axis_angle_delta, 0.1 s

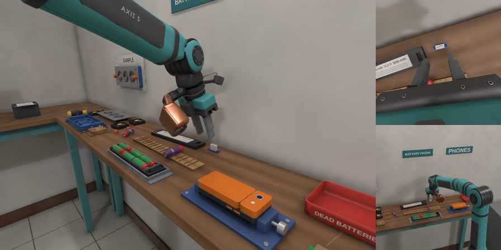R 686 242 70, 31 5 -95, 13 -99 0, 39. Camera 343 -256 271, 48 83 -28, 86 -51 -4

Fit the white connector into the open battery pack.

position: 1.4 -0.5 -0.6; rotation: 0.08 -1.00 -0.05 1.7
